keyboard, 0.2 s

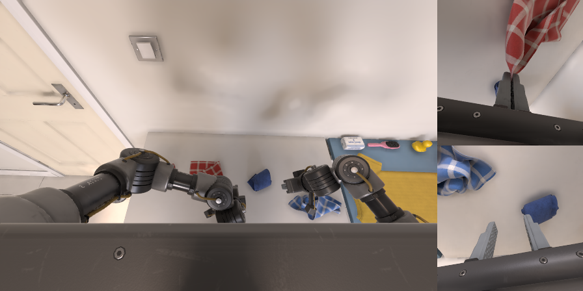R 283 729 241, -7 97 25, -98 -2 -21, 44. L 62 761 214, 13 84 53, -12 -51 85, 2. Base. Head 0 60. Camera 1619, 0 87 50, 100 0 0

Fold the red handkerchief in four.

L> d11 f14 s9 e1 j1 z3
